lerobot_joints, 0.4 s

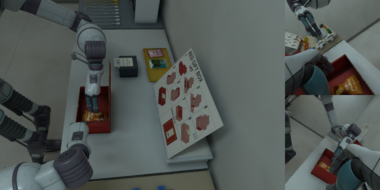R joints 3 60 22 119 115 -86 -68, 426 -384 194, 0 26 -97, 4 96 26, 32, tips 21 32 153, 30 84 154, 6 84 154. L joints 68 26 -66 121 64 -73 -12, 463 -135 118, 0 0 -100, 4 100 0, 76, tips 21 -9 153, 30 -106 154, 6 -106 154. Torso joints 491. Base. Camera 553 -776 953, 14 62 -77, 99 -13 8
{"right_j1.pos": 3.2, "right_j2.pos": 60.4, "right_j3.pos": 22.4, "right_j4.pos": 118.8, "right_j5.pos": 114.7, "right_j6.pos": -85.7, "right_j7.pos": -67.6, "right_grip.pos": 27, "right_thumb_x.pos": 21.0, "right_thumb_y.pos": 31.7, "right_thumb_z.pos": 153.0, "right_index_x.pos": 29.7, "right_index_y.pos": 84.3, "right_index_z.pos": 154.4, "right_middle_x.pos": 5.8, "right_middle_y.pos": 84.1, "right_middle_z.pos": 154.2, "left_j1.pos": 67.7, "left_j2.pos": 26.1, "left_j3.pos": -65.7, "left_j4.pos": 120.7, "left_j5.pos": 63.8, "left_j6.pos": -73.0, "left_j7.pos": -12.1, "left_grip.pos": 64, "left_thumb_x.pos": 21.5, "left_thumb_y.pos": -9.3, "left_thumb_z.pos": 153.0, "left_index_x.pos": 30.0, "left_index_y.pos": -106.0, "left_index_z.pos": 154.4, "left_middle_x.pos": 5.7, "left_middle_y.pos": -106.3, "left_middle_z.pos": 154.3, "t1.pos": 491.1, "forward.pos": 0.0, "left.pos": 0.0, "turn_left.pos": 0.0}

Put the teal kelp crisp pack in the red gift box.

{"right_j1.pos": 3.1, "right_j2.pos": 60.4, "right_j3.pos": 22.4, "right_j4.pos": 118.7, "right_j5.pos": 114.7, "right_j6.pos": -85.8, "right_j7.pos": -67.7, "right_grip.pos": 27, "right_thumb_x.pos": 21.1, "right_thumb_y.pos": 31.5, "right_thumb_z.pos": 153.0, "right_index_x.pos": 29.6, "right_index_y.pos": 83.8, "right_index_z.pos": 154.5, "right_middle_x.pos": 5.8, "right_middle_y.pos": 84.2, "right_middle_z.pos": 154.1, "left_j1.pos": 66.1, "left_j2.pos": 37.9, "left_j3.pos": -61.0, "left_j4.pos": 125.5, "left_j5.pos": 71.4, "left_j6.pos": -71.8, "left_j7.pos": -18.4, "left_grip.pos": 64, "left_thumb_x.pos": 21.2, "left_thumb_y.pos": -9.2, "left_thumb_z.pos": 153.0, "left_index_x.pos": 29.7, "left_index_y.pos": -105.8, "left_index_z.pos": 154.8, "left_middle_x.pos": 6.0, "left_middle_y.pos": -106.5, "left_middle_z.pos": 154.2, "t1.pos": 491.1, "forward.pos": 0.1, "left.pos": 0.0, "turn_left.pos": 0.0}
